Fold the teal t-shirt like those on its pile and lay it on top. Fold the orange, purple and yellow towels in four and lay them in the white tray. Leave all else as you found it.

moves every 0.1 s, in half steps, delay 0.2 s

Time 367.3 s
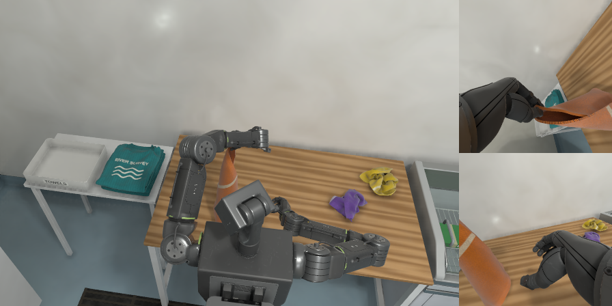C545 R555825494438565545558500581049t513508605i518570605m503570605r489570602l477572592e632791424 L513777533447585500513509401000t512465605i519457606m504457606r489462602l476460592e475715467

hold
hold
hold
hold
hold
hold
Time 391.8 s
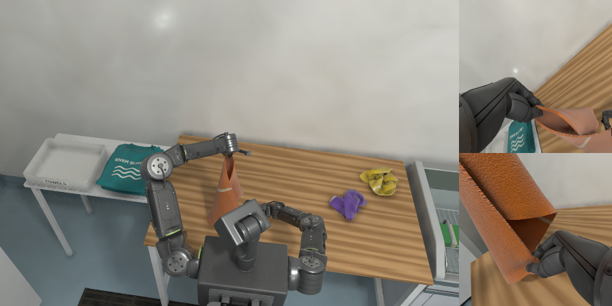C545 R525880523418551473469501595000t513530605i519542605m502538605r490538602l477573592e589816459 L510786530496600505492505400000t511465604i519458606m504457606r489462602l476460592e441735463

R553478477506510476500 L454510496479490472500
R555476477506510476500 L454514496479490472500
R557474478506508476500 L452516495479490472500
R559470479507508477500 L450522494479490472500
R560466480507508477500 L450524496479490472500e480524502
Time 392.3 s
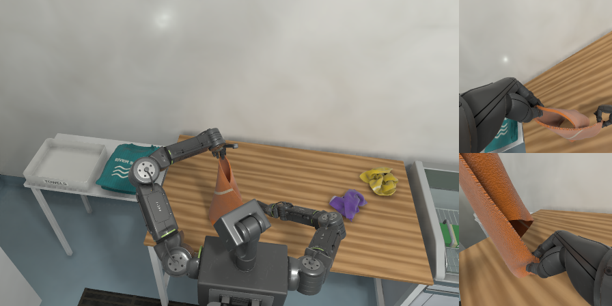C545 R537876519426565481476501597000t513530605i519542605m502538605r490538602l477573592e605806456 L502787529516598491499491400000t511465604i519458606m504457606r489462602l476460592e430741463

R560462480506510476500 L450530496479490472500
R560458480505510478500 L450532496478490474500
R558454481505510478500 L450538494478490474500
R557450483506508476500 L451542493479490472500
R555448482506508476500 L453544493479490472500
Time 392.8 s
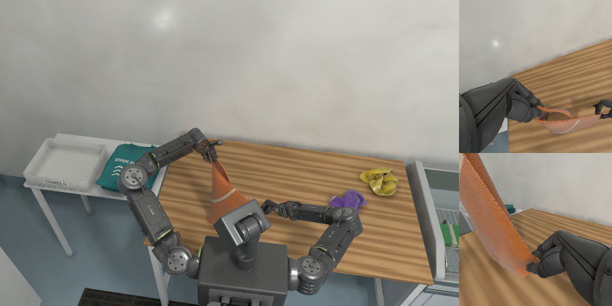C545 R550869516437577490483499599000t513530605i519542605m502538605r490538602l477573592e616793453 L494792528536591479503477403000t511465604i519458606m504457606r489462602l476460592e420749461

R553444483506508476500 L456548492479490472500
R549442481506510476500 L458550491479490472500
R546440482506510476500 L463554491479490472500
R541438485506510476500e523426460 L467554491479490472500
R538436486507508477500e528442453 L469556491479490472500
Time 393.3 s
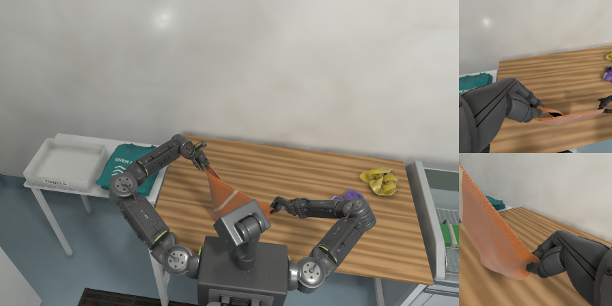C545 R562858513450586497490497599000t513530605i519542606m502538605r490538602l477573592e621775449 L486801527555578470504462408000t511465604i519458605m504457606r489462602l476460592e411759458

R534436486506508476500e532456448 L473556491478490474500
R532438485506508476500e533462447 L478558491478488474500
R526440485506510476500e527464451 L483556489479490472500
R523442486506510476500e524466454 L486556488479490472500
R519444486506510476500e524472454 L488554488479490472500
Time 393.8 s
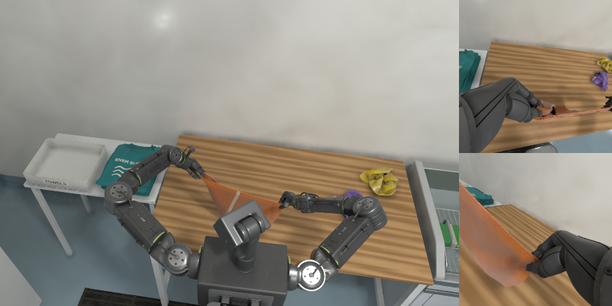C545 R571845510464593504496494600000t513531605i519542606m502537605r490538602l477573592e624762442 L482812525570561464502448415000t510465604i519458605m504457606r489462602l476460592e406768456

R516446487506510476500e522478457 L490552487479490472500
R512448488505508478500e521486459 L495550487479488472500
R512450488505508478500e523492460 L499548487481490473500
R509452489506510476500e521500465 L501546487479490472500
R507456488505510478500e523504466 L501542487480490474500
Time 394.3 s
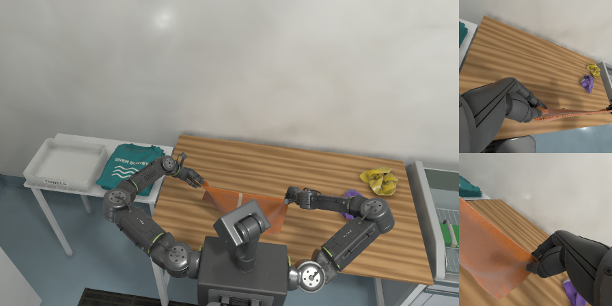C545 R576834508480597511501489599000t513531605i519542606m502537605r490538602l477573592e627756435 L481822522583540462496436423000t510465604i519459605m504457606r489462602l476460592e404777455

R504470491505506483500e520508472 L499530491486492481500
R499484493e519510475 L498518495
hold
R496500498
hold
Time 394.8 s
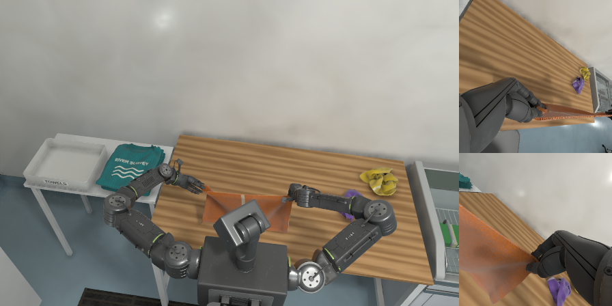C545 R578827507492599514504486599000t513531605i519542606m502537605r490538602l477573592e628755433 L482828520590524464491430429000t510465604i519459605m504457606r489462602l476460592e403783454

hold
hold
hold
hold
R496502500
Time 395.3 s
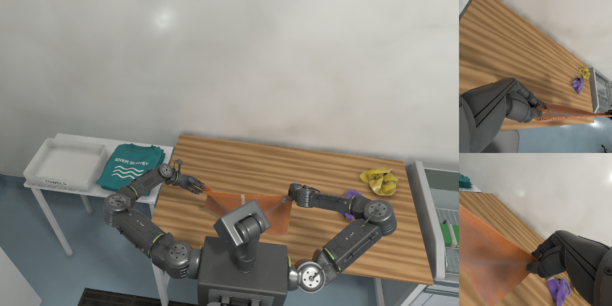C545 R578827507492599514504486599000t513531605i519542606m502537605r490538602l477573592e628755433 L482828520590524464491430429000t510465604i519459605m504457606r489462602l476460592e403783454

hold
hold
hold
hold
hold
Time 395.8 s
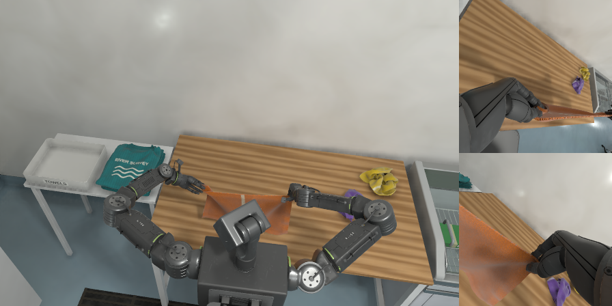C545 R578827507492599514504486599000t513531605i519542606m502537605r490538602l477573592e628755433 L482828520590524464491430429000t510465604i519459605m504457606r489462602l476460592e403783454

hold
hold
hold
hold
hold
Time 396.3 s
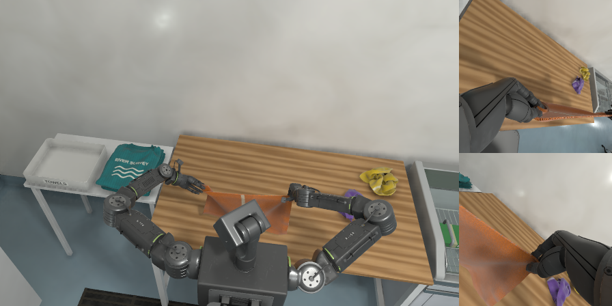C545 R578827507492599514504486599000t513531605i519542606m502537605r490538602l477573592e628755433 L482828520590524464491430429000t510465604i519459605m504457606r489462602l476460592e403783454

hold
hold
hold
hold
hold
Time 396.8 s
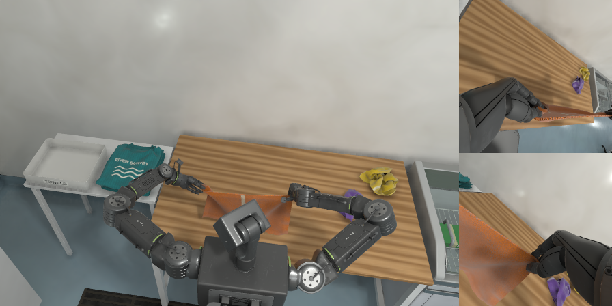C545 R578827507492599514504486599000t513531605i519542606m502537605r490538602l477573592e628755433 L482828520590524464491430429000t510465604i519459605m504457606r489462602l476460592e403783454

hold
hold
hold
hold
hold
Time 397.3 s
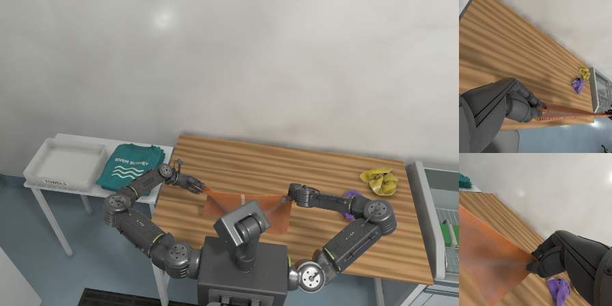C545 R578827507492599514504486599000t513531605i519542606m502537605r490538602l477573592e628755433 L482828520590524464491430429000t510465604i519459605m504457606r489462602l476460592e403783454

hold
hold
hold
hold
hold
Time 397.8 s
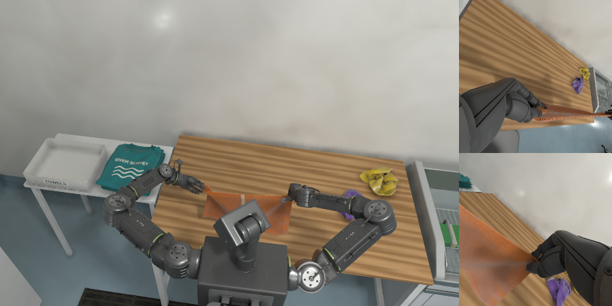C545 R578827507492599514504486599000t513531605i519542606m502537605r490538602l477573592e628755433 L482828520590524464491430429000t510465604i519459605m504457606r489462602l476460592e403783454

hold
hold
hold
hold
hold
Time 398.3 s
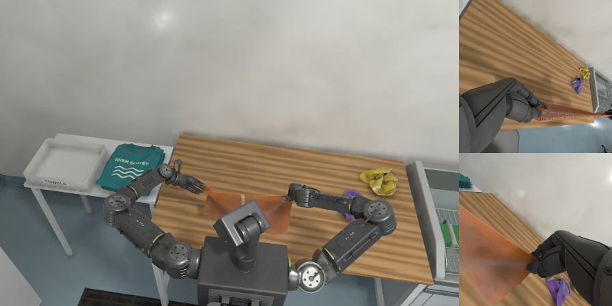C545 R578827507492599514504486599000t513531605i519542606m502537605r490538602l477573592e628755433 L482828520590524464491430429000t510465604i519459605m504457606r489462602l476460592e403783454

hold
hold
hold
hold
hold
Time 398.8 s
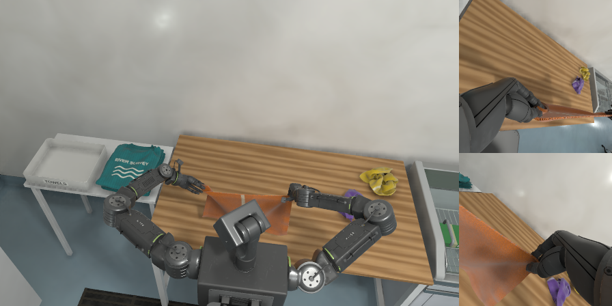C545 R578827507492599514504486599000t513531605i519542606m502537605r490538602l477573592e628755433 L482828520590524464491430429000t510465604i519459605m504457606r489462602l476460592e403783454

hold
hold
hold
hold
hold
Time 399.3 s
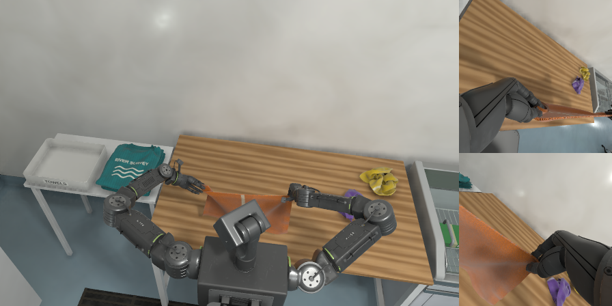C545 R578827507492599514504486599000t513531605i519542606m502537605r490538602l477573592e628755433 L482828520590524464491430429000t510465604i519459605m504457606r489462602l476460592e403783454

hold
hold
hold
hold
hold
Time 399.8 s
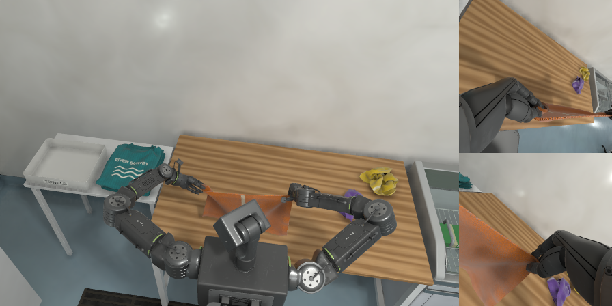C545 R578827507492599514504486599000t513531605i519542606m502537605r490538602l477573592e628755433 L482828520590524464491430429000t510465604i519459605m504457606r489462602l476460592e403783454

hold
hold
hold
hold
hold
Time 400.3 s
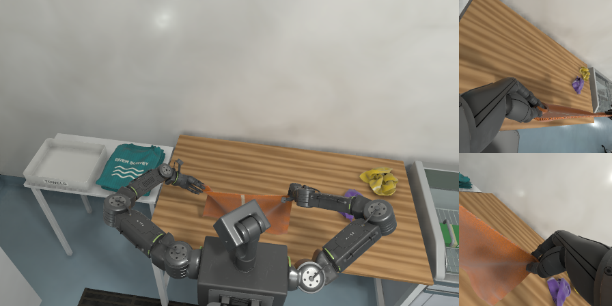C545 R578827507492599514504486599000t513531605i519542606m502537605r490538602l477573592e628755433 L482828520590524464491430429000t510465604i519459605m504457606r489462602l476460592e403783454

hold
hold
hold
hold
hold
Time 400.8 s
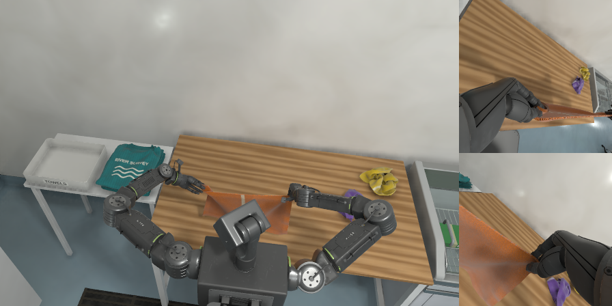C545 R578827507492599514504486599000t513531605i519542606m502537605r490538602l477573592e628755433 L482828520590524464491430429000t510465604i519459605m504457606r489462602l476460592e403783454

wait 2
B500501500
B499506500
B497516499
B495528498
B493538497
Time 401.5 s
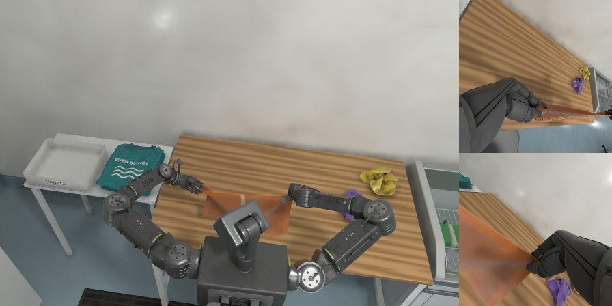C545 R577827507492599514504486599000t513531605i519542606m502537605r490538602l477573592e627755433 L481828520590525464491430429000t510465604i519459605m504457606r489462602l476460592e402783454

B491546497
B489553497
B489559497
B489562496
B488565497
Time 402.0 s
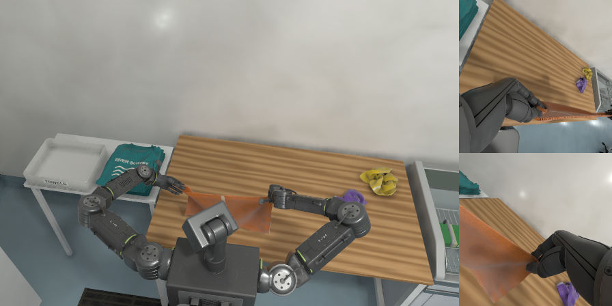C545 R552827504493599515505486599000t513531605i519542606m502537605r490538602l477573592e606755431 L457828519590524463490430430000t510465604i519459605m504457606r489462602l476460592e380783453

R513508499499502502500 B488564497
B489559496
B490552496
B491545497
R501502498 B493538498
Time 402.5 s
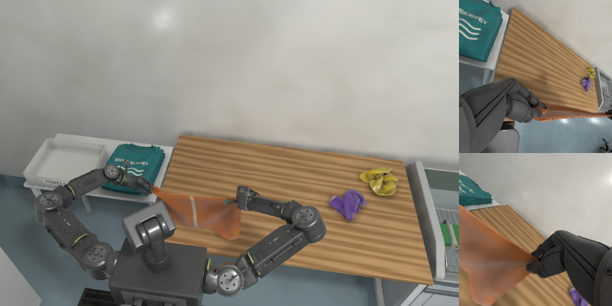C545 R519827502493599514507486599000t513531605i519542606m502537605r490538602l477573592e574757424 L424828518589524461488430430000t510465604i519459605m504457606r489462602l476460592e348782454

B495529498
B496519499
B498508500
hold
hold
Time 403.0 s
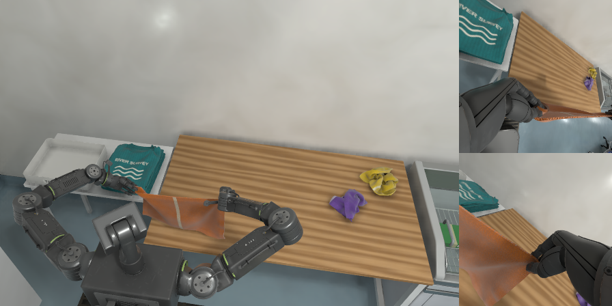C545 R503827501493599514508486599000t513531605i519542606m502537605r490538602l477573592e555757422 L407828517589524461488430430000t510465604i519459605m504457606r489462602l476460592e330782454

hold
hold
hold
hold
hold
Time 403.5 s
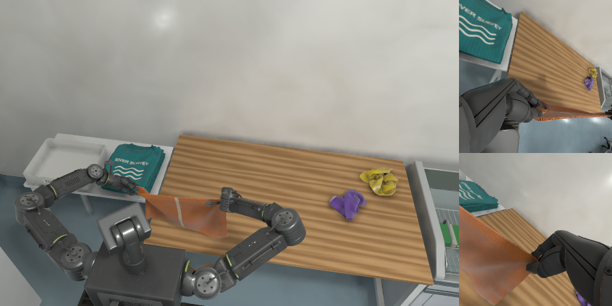C545 R504827500493599514508486599000t513531605i519542606m502537605r490538602l477573592e555757422 L409828517589524461488430430000t510465604i519459605m504457606r489462602l476460592e330782454

hold
hold
hold
hold
hold
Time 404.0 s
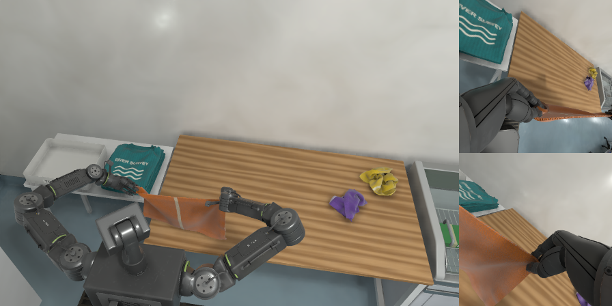C545 R504827500493599514508486599000t513531605i519542606m502537605r490538602l477573592e555757422 L409828517589524461488430430000t510465604i519459605m504457606r489462602l476460592e329782454

hold
hold
hold
hold
hold
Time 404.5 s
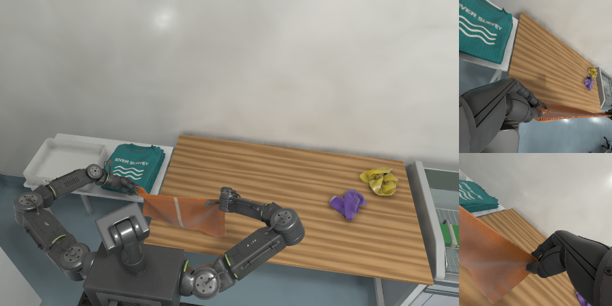C545 R504827500493599514508486599000t513531605i519542606m502537605r490538602l477573592e555757422 L409828517589524461488430430000t510465604i519459605m504457606r489462602l476460592e329782454

hold
hold
hold
hold
hold
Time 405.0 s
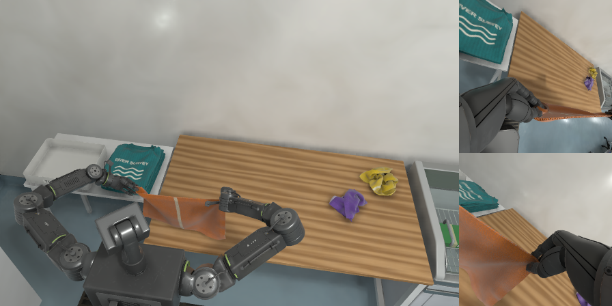C545 R504827500493599514508486599000t513531605i519542606m502537605r490538602l477573592e555757422 L409828517589524461488430430000t510465604i519459605m504457606r489462602l476460592e329782454

hold
hold
hold
hold
hold
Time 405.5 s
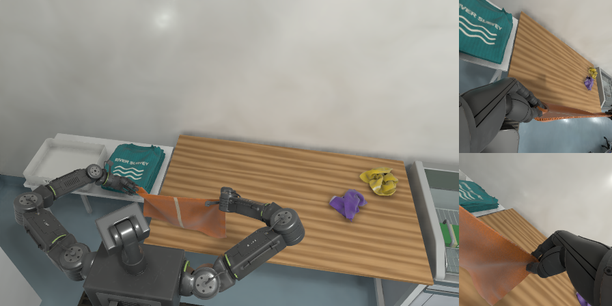C545 R504827500493599514508486599000t513531605i519542606m502537605r490538602l477573592e555757422 L409828517589524461488430430000t510465604i519459605m504457606r489462602l476460592e329782454

hold
hold
hold
hold
hold
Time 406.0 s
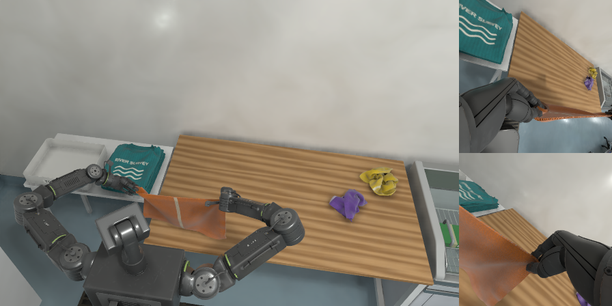C545 R504827500493599514508486599000t513531605i519542606m502537605r490538602l477573592e555757422 L409828517589524461488430430000t510465604i519459605m504457606r489462602l476460592e329782454

hold
hold
hold
hold
hold
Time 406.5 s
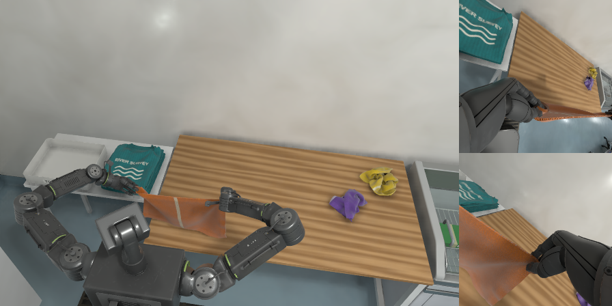C545 R504827500493599514508486599000t513531605i519542606m502537605r490538602l477573592e555757422 L409828517589524461488430430000t510465604i519459605m504457606r489462602l476460592e329782454

hold
hold
hold
hold
hold
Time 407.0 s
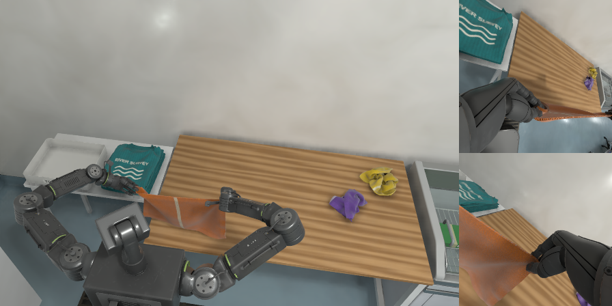C545 R504827500493599514508486599000t513531605i519542606m502537605r490538602l477573592e555757422 L409828517589524461488430430000t510465604i519459605m504457606r489462602l476460592e329782454

hold
hold
R496506479498488499500e513510484 L495504476
R491510459497478501500e524524469 L490508457499498497500
R489514443496470500500e531534457 L485512442
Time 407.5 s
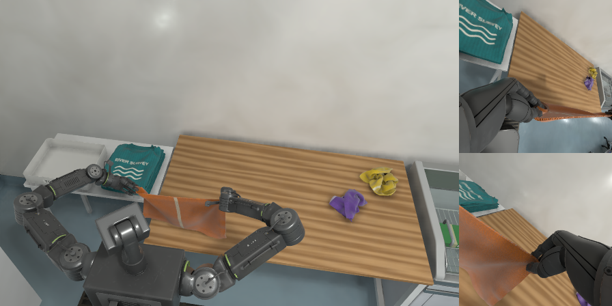C545 R504827500493599514508486599000t513531605i519542606m502537605r490538602l477573592e555757422 L409828517589524461488430430000t510465604i519459605m504457606r489462602l476460592e329782454

R488514436496466500500e530536454 L484512435499498497500
R489514437494464500500e528536453 L484512435499498497500
R489516439493466501500e526536454 L485512437499498497500
R491518449495476502500e520538463 L488516445
R491520453496486500500e518538468 L490520452
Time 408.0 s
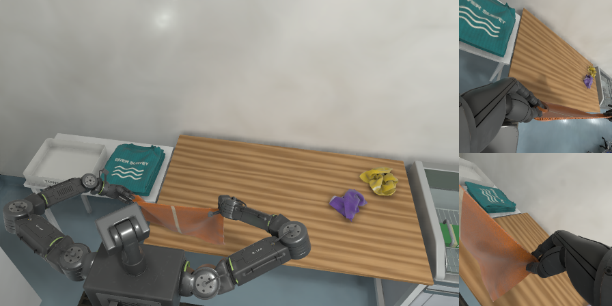C545 R502829489491599509487490599000t513531605i519542606m502537605r490538602l477573592e561763414 L406830505590523462488430430000t510465604i519459605m504457606r489462602l476460592e323783446

R494522458e512536477 L492522458
R493522460496498498500e510534480 L492522462
R494522463e510532480 L494522463
R494522463496500500500e511532479 L492522462
R494522463 L492522462
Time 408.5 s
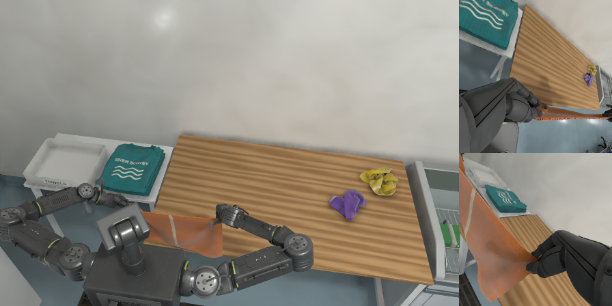C545 R500833480490599506478492597000t513531605i519542606m502537605r490538602l477573592e564771407 L404834497590522463488429430000t510465604i519459605m504457606r489462602l476460592e319784439

R496522464 L494522463
R496526472498500499500 L496524472
R497530481 L497530481502500501500
R498534490 L498534490504500500500
R499536493e500516504 L498536495
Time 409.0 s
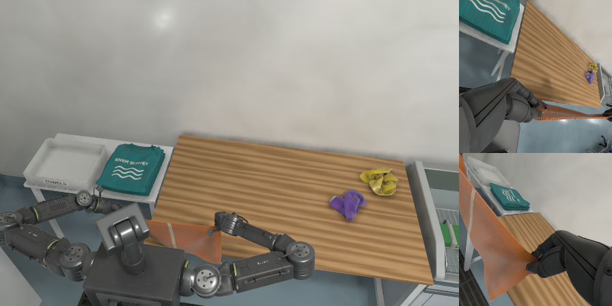C545 R499838474490599504478494597000t513531605i519542606m502537605r490538602l477573592e566777404 L403838490590522463488429430000t510465604i519459605m504457606r489462602l476460592e317785435

R500536496e500518504 L500536496504500500500
R500536496 L500534496504500500500
R500536496 L499534493504500500500
R499536497 L499534497505500498500
R504532512 L501530513510500498500
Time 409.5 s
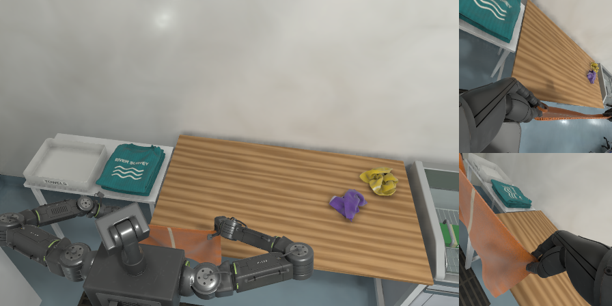C545 R499845473490599503478495597000t513531605i519542606m502537605r490538602l477573592e566780405 L403845489590523464488432428000t510465604i519459605m504457606r489462602l476460592e317787436

R507526531498500499500 L504526532514500497500
R509522545496500498500 L508524544516500498500
R509520551496500500500 L510522550518500499500
R509520551496500500500 L509520551519500497500
R509520551496500500500 L509520551519498497500e520534524
